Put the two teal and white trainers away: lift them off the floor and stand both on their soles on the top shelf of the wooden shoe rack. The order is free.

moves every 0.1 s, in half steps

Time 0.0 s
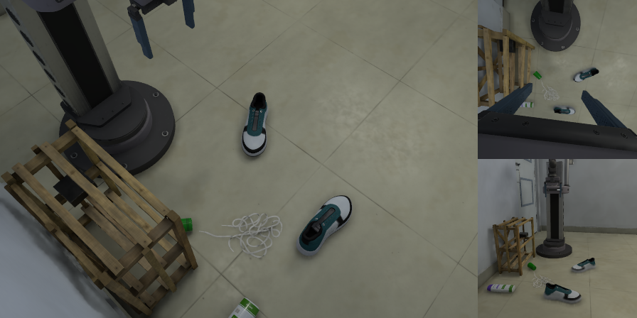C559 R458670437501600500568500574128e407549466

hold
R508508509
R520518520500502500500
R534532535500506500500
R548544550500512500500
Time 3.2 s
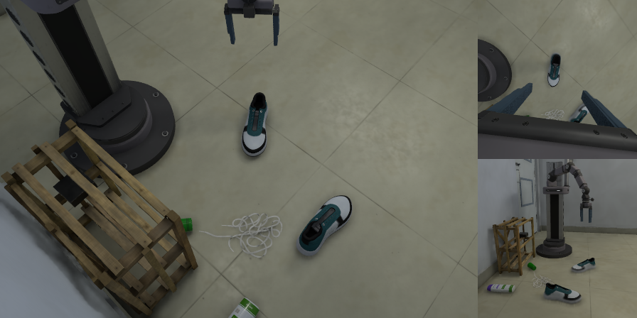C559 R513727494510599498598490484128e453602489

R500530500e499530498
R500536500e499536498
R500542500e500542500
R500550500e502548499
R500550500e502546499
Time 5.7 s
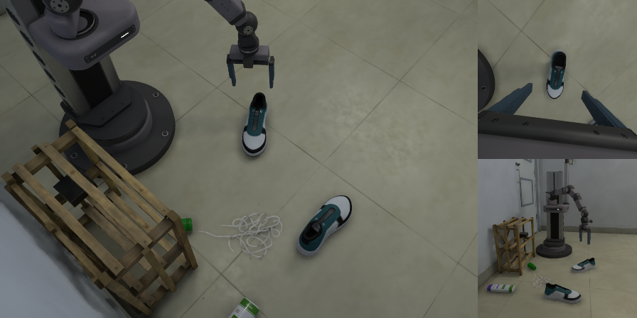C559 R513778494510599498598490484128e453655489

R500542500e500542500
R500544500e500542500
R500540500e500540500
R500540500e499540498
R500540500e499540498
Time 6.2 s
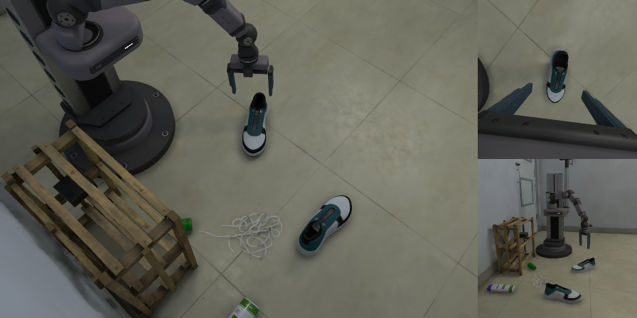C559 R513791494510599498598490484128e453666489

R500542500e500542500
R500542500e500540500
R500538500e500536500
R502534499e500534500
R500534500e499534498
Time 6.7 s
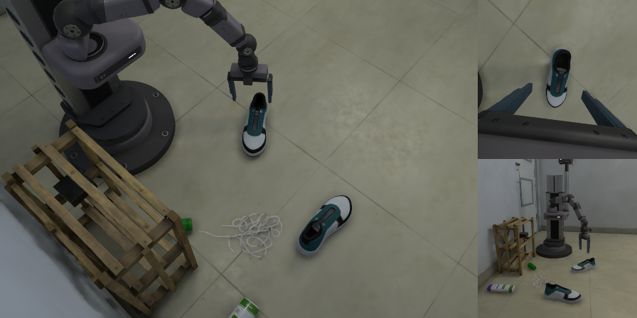C559 R513801494510599498598490484128e453676489

R500538500e499536498
R500536500e500536500
R500534500e500534500
R500534500e500534500
R500534500e499534498
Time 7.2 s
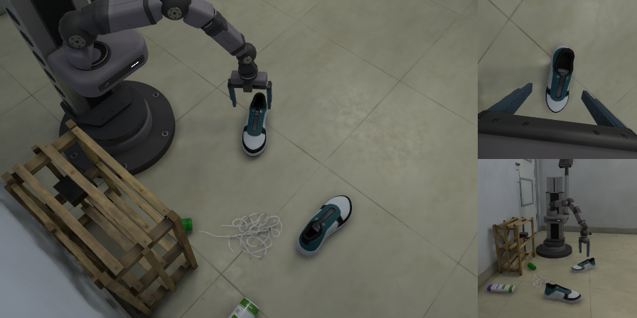C559 R513811494510599498598490484128e453686489

R500530500e497530499
R500522500e497524499
R501514502e497514499
hold
hold
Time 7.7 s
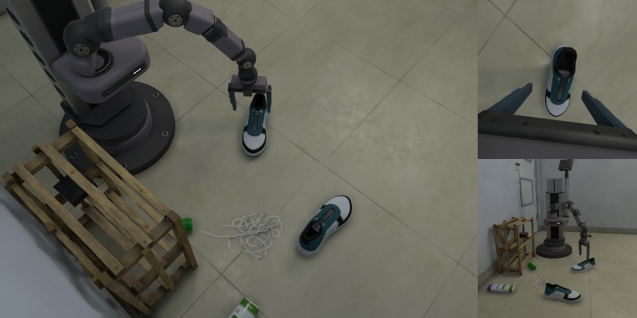C559 R513816494510599498598490484128e453691489

hold
hold
hold
R506518506
R512536511
R512558511
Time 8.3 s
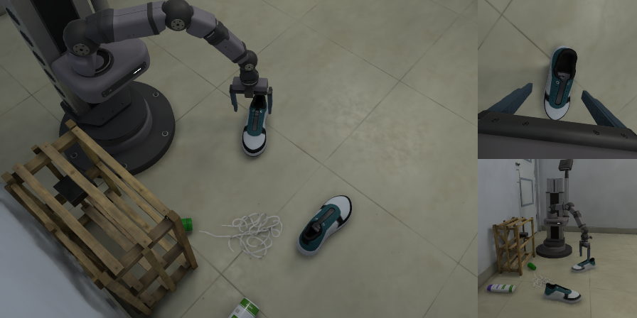C559 R515821496510599498598490484128e454696490

R513572506
R511580502
R510578501
R506568498
R504554500
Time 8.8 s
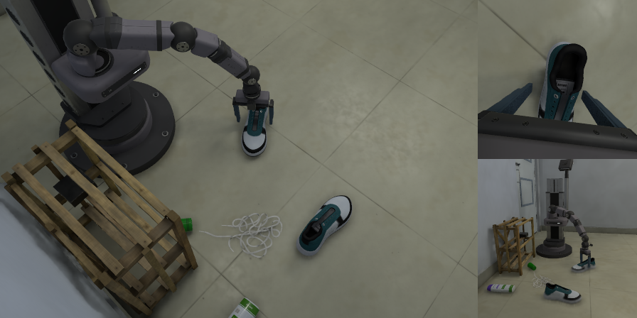C559 R517841496510600498598490484128e454718490

R504538500
R503524501
R502510499
R502504499502500499500
R502500499
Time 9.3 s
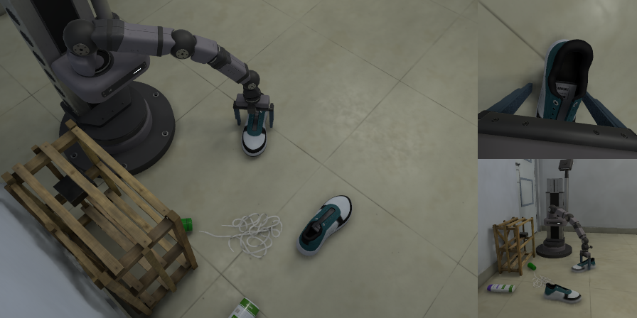C559 R517846496510599499598490484128e453725490

hold
hold
R500500500500500500460
R500500500500500500460
R500500500500500500460
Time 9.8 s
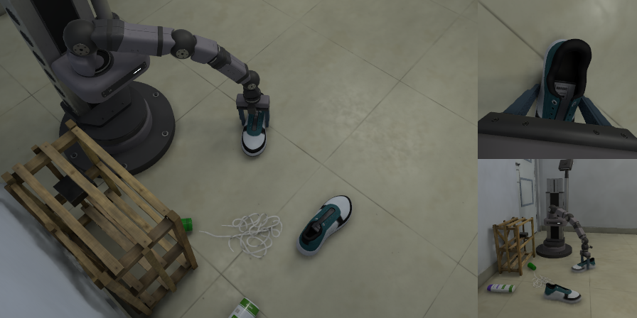C559 R518845496511599499598489484092e453725490

R498500501500500500460
R498496501500500500490
R499480498498500501490
R500458496500500500490
R495432492500500500500
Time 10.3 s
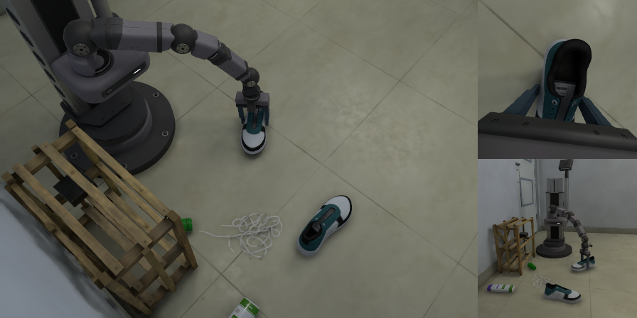C559 R517842496511599499598489484092e454719490

R489418486
R487424482499500503500
R485444484
R492470491
hold
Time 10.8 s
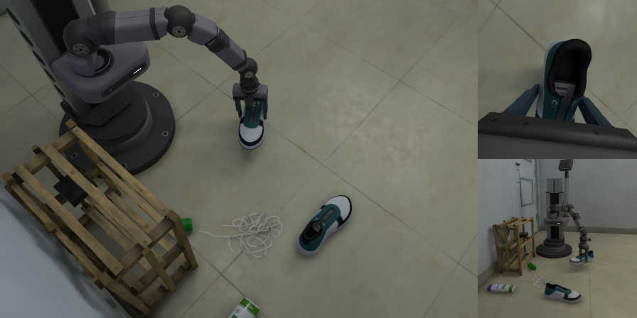C559 R514825492509600499598490484092e455700488

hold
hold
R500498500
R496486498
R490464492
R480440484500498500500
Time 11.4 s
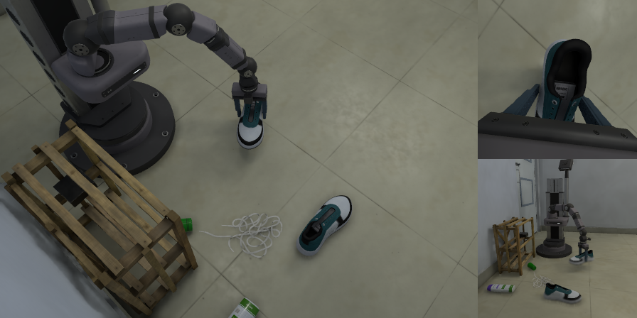C559 R513823491509600499598490484092e454697488

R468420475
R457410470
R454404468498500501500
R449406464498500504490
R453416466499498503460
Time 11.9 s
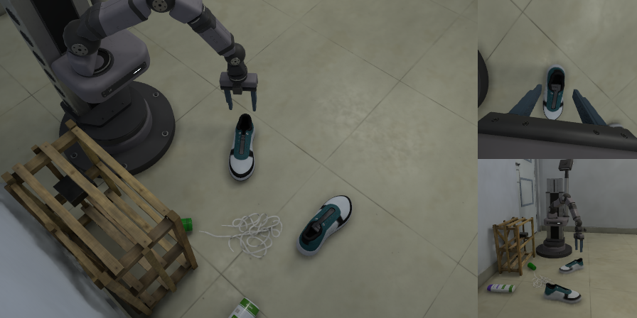C559 R502799483510599498598490485072e445671483

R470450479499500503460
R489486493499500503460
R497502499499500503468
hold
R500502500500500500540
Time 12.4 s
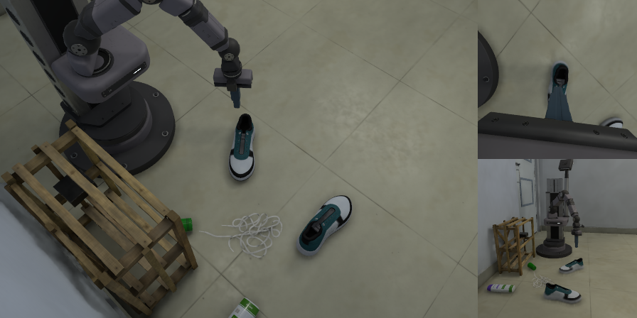C559 R498792480509600498599491486000e441665481

R501512490500500500540
R504526476501500502540
R508542460502498506540
R509554447501496509540
R508562445502496511540
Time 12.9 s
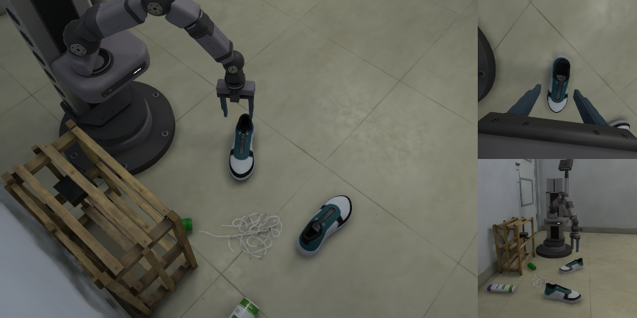C559 R500801472505600499599495487085e446673476

R507564451501496509540
R506556468502498506516
R502546485
R501528494
hold
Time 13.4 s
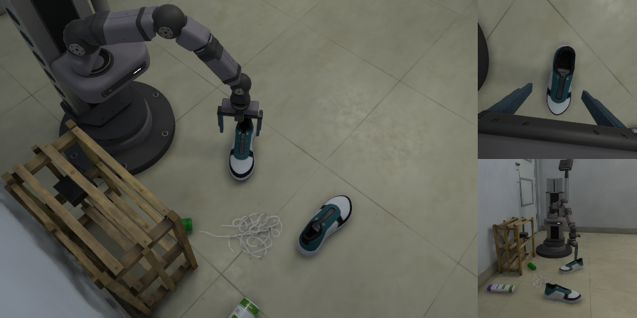C559 R501814465499600500599501489128e451686471

hold
hold
R505516508
R512536516
R511562514
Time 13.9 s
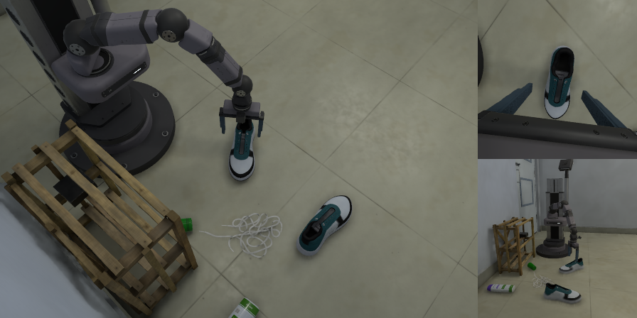C559 R503819467500600500599500489128e452690472

R511576510500498500500
R506586506
R502584503
R498574501
R500558500
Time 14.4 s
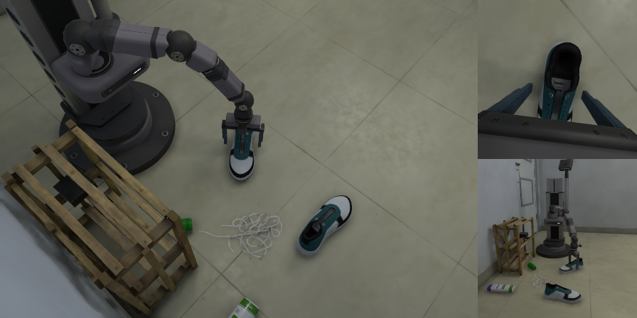C559 R504839468499600500599501490128e455711473

R500540500
R500526500
hold
hold
R500500500
hold
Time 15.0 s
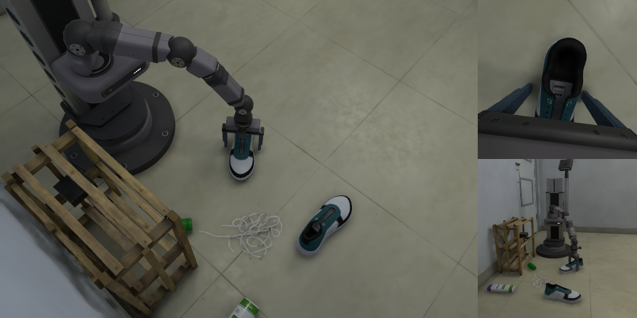C559 R504846468500600500599500489128e455717473

R500500500500500500460
R500500500500500500460
R500500500500500500460
R500500500500500500490
R500498500500500500490
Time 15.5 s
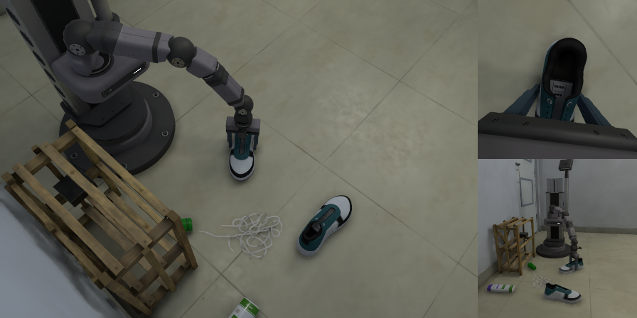C559 R504846468500600500599500489091e455717473

R499482498500500500490
R498460497
R498432494
R492418491
R491424489500498500500
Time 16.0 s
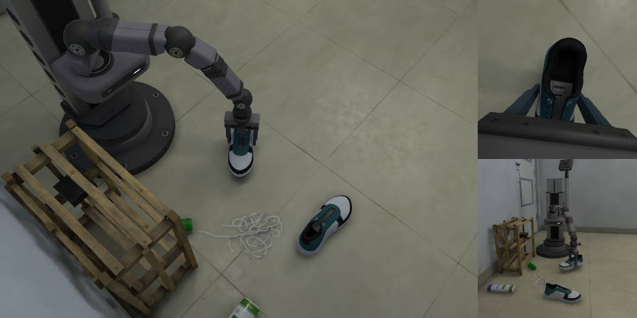C559 R502833467500600500599500489091e455703472

R489444490
R492470495
hold
R500498500
hold
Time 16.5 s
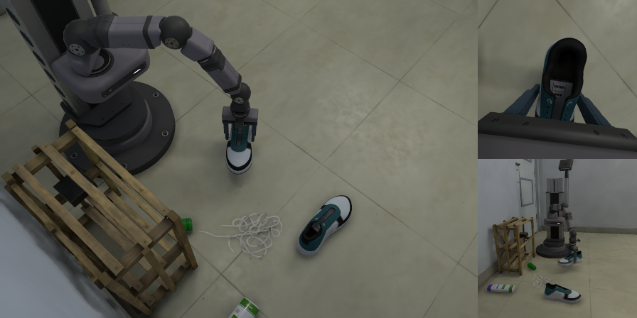C559 R501826465500600500600500490091e454696471

R499494498
R498476497
R497450495
R492424491498498501500
R482408483
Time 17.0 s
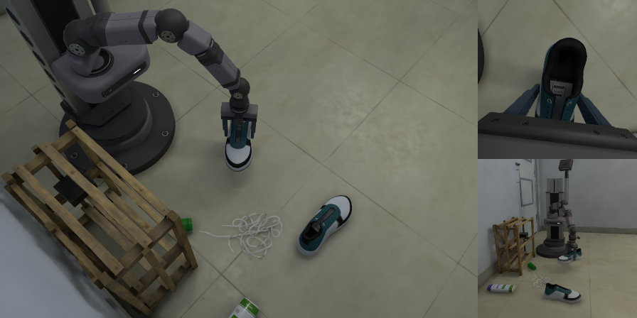C559 R500817464500600500600500491091e451687471

R475400476
R467400471500498500500
R462400467
R459402465
R456406464
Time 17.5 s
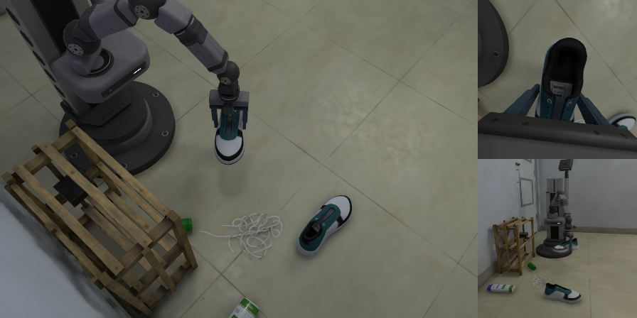C559 R491790456501600500600499492091e439664468

R455406462501498502500
R452406462
R452408462
R452408462
R452408462498502501500
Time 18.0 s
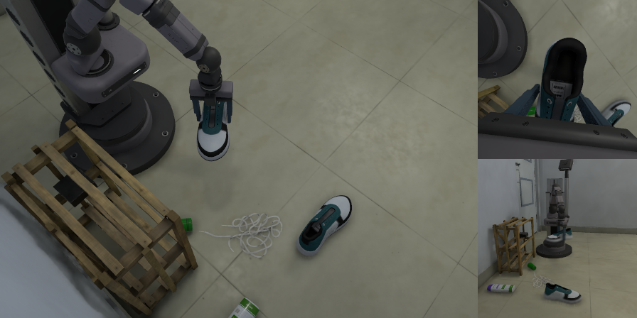C559 R477765446500600500600500493091e421648466

R449410461
R448412459498502501500
R447412458501504502500
R447414458501506502500
R443416455498506501500
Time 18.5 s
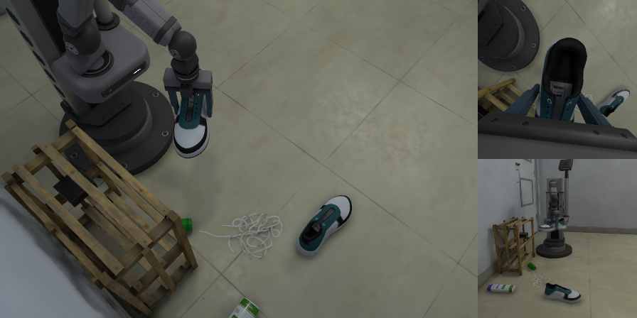C559 R464744436500600500600500490091e403639468

R442418454498508501500
R438422451498510501500
R436426448498512501500
R434430447500514500500
R431434444500516500500
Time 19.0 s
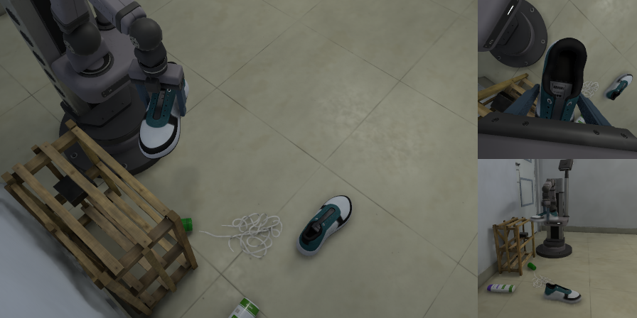C559 R446721421500600500598500480091e391636472

R426440440498518501500
R424446439498520501500
R423456438499522503500
R419462435498524501500
R417474432498524501500
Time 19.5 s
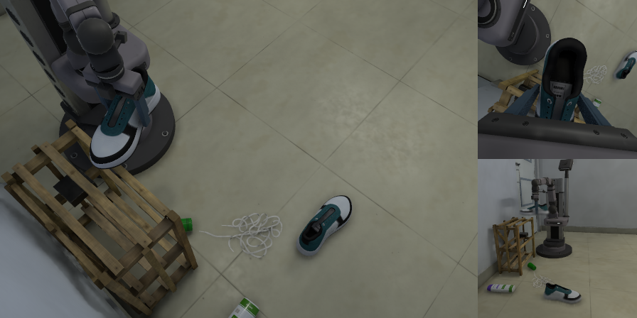C559 R425708405500600500592500461091e387636470

R415484433498524501500
R416500430499524503500
R415514433498524501500
R420530437498522501500
R428540442498520501500
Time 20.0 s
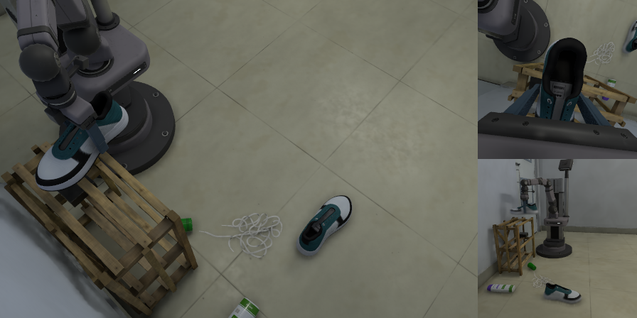C559 R404708388500600500582500443091e385637461

R442548454499516503500
R456550464498512501500
R471548476498508501500
R484542486
R491530494500502500500
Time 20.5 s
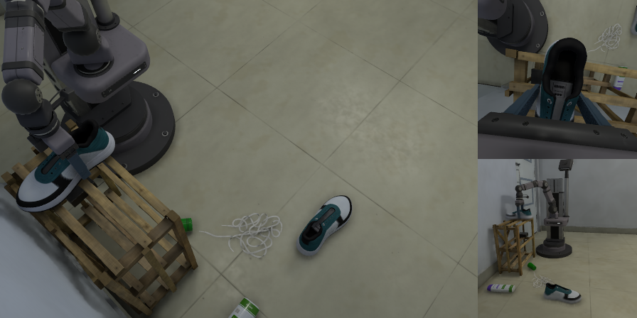C559 R391721378499600500575500434091e384640452

R496518498
R500508500
hold
hold
R500502500500500500537
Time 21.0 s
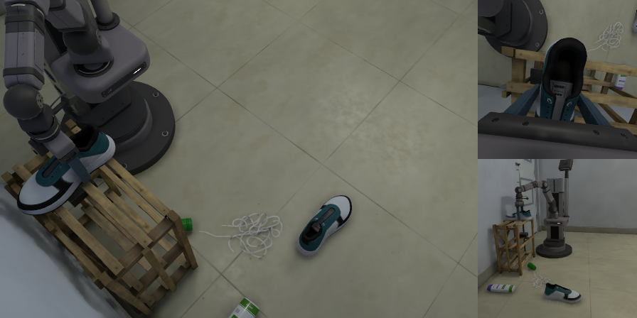C559 R391725377500600500575500433091e384641452

hold
R500502500
hold
R504492502
R507474507498500501500
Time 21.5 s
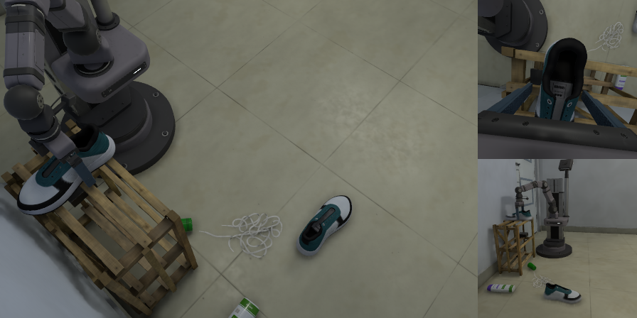C559 R391724378500600500575500433128e384640452

R514454515
R521438522501498502500
R532426532502496503500
R545416538500496504500
R557416542499496503500
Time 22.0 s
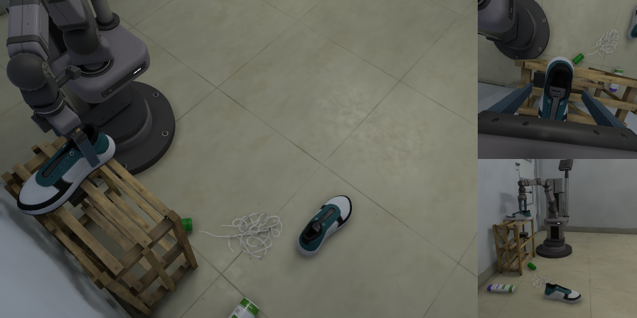C559 R397709384497600500576502435128e385638459

R571426540501494502500
R585444536499492498500
R598464528495490496500
R608486517491490494500
R613508507491490489500
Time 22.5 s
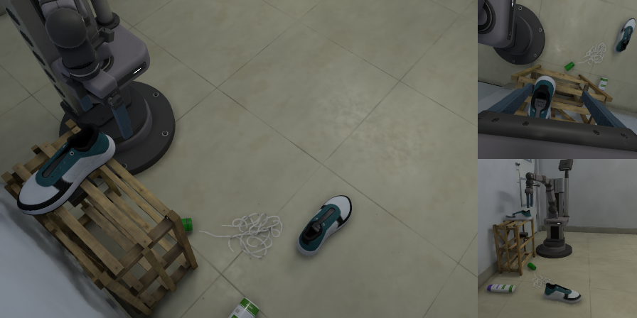C559 R422694394498600495581498441128e390637463

R612524498491490486500
R612534493490490485500
R610542487488492484500
R606546485487492482500
R605550483488492481500
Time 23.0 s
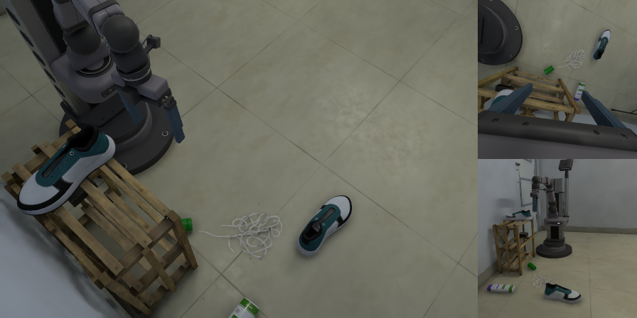C559 R452703392512598486584482449128e396639461

R604552481489492483500
R601554481489492483500
R600556479488492481500
R599556480488492481500
R600558479489492483500
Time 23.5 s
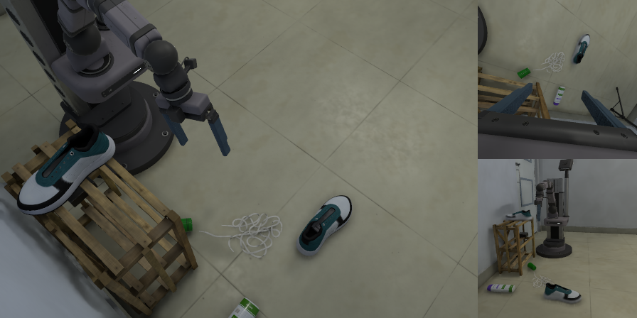C559 R477716388526594479584467457128e406644456

R598560478488494484500
R597560477488496484500
R596560479489494483500
R595562482489494483500
R595564485488496484500
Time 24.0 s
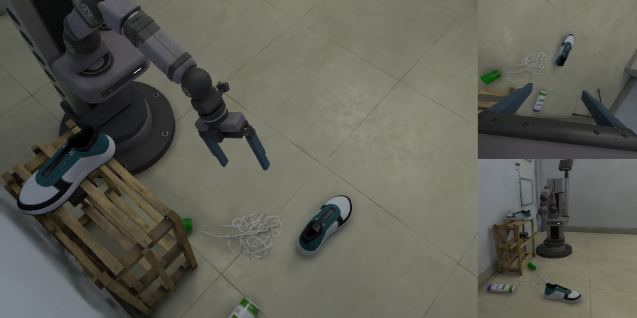C559 R507733383542586471580450467128e420654449

R594564488489498486500
R594566488491498486500
R592566489491496486500
R588564489491496486500
R580558492491498489500
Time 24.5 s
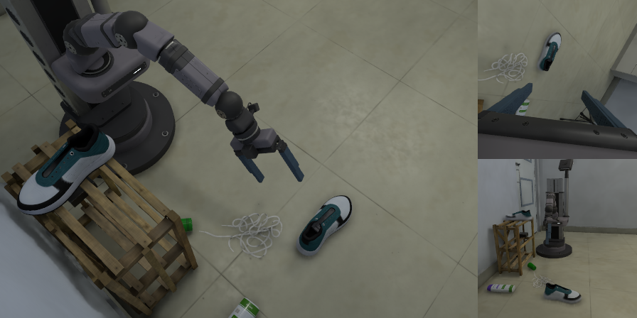C559 R532750381552578466574439473128e435672445

R567548493492500491500
R551536494496500493500
R530522495
R512510497
hold
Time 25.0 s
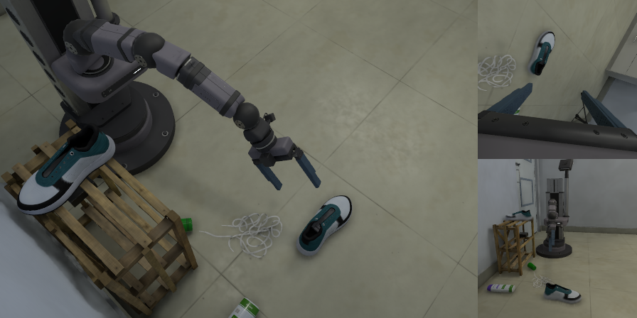C559 R544759380556575464572435475128e442686444

R499500498
hold
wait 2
R500504500
R500514500e498510501
R500526500e498522501
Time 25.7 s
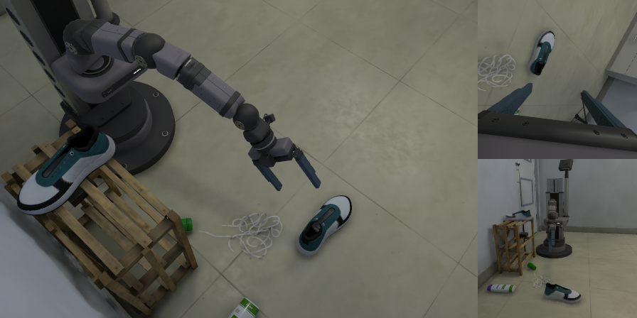C559 R544760380556575464571434475128e442687444

R500534500e500532500
R500540500e500536500
R500542500e500536500
R500536500e497534499
R500534500e498534501
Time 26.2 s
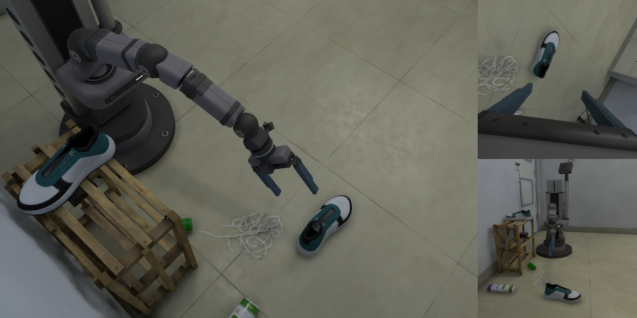C559 R544770380556575464571434475128e442696444

R500534500e498534501
R500534500e498534501
R500532500e498534501
R500538500e500536500
R500534500e500534500
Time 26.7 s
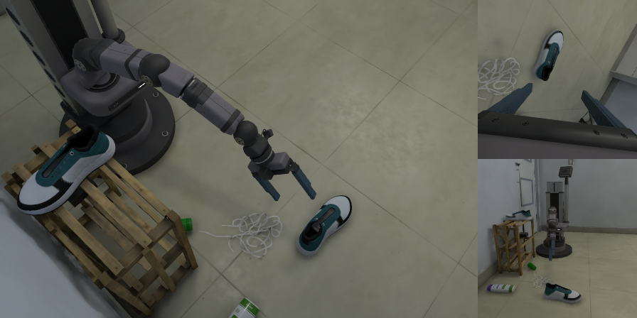C559 R544779380556575464571435475128e442706444

R500534500e498534501
R500534500e498536501
R500538500e498538501
R500536500e498536501
R500536500e500536500
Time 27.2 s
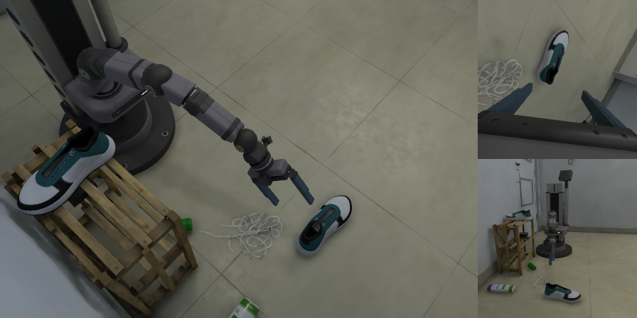C559 R544790380556575464571435475128e442716444

R500536500e500536500
R500538500e500536500
R500538500e500536500
R500536500e500534500
R500530500e498532501
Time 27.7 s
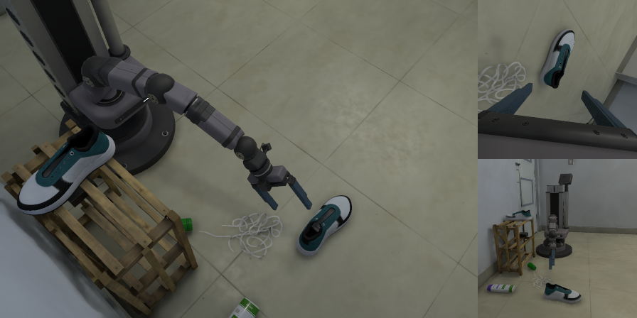C559 R544799380556575464571435475128e442726444

R500532500e498534501
R500536500e498536501
R500538500e500536500
R502534499e497534499
R500532500e498532501
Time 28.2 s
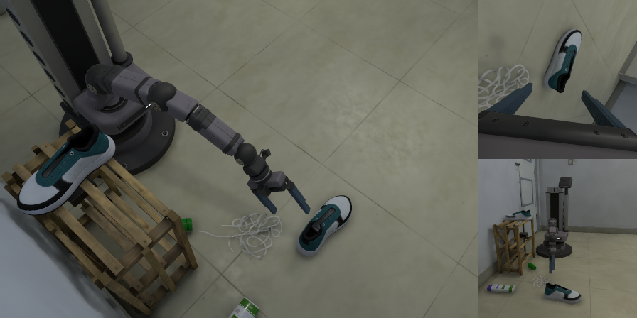C559 R544808380556575464571435475128e442735444

R500534500e498534501
R500534500e498534501
R500530500e498532501
R500522500e497528502
R500514500e498518501
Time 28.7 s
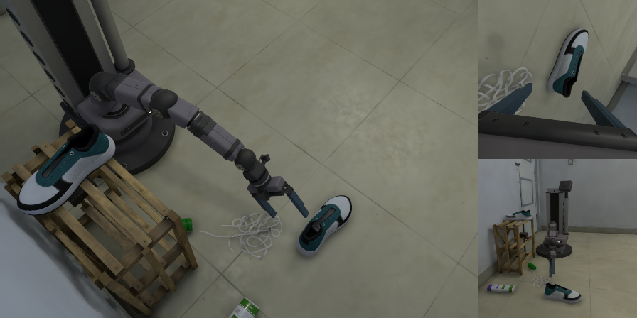C559 R544817380556575464571435475128e441744444

Re498508501
R502500499499500498500
R500502500
hold
hold
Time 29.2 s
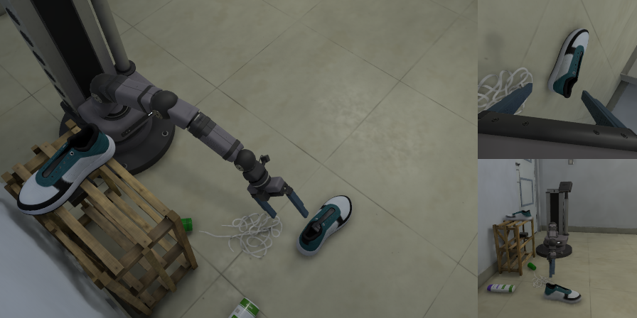C559 R544818380556574463571434476128e441745444

R508510495500500496460
R519518488498502489460
R526524486496504486460
R531524485494504483500
R536532482493504478500
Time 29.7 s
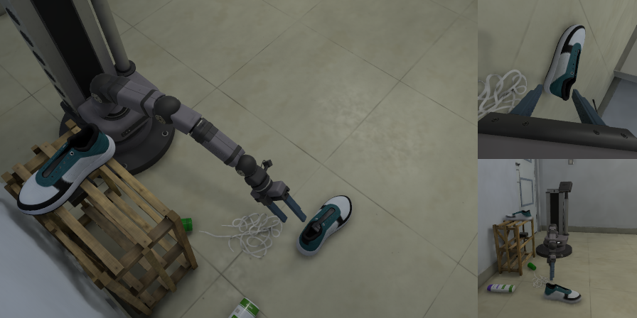C559 R548821378561569461565428476078e443751443

R538534478492504477500
R537534479493504478500
R531530482493504481500
R523528488494504487500
R515522493496502490500
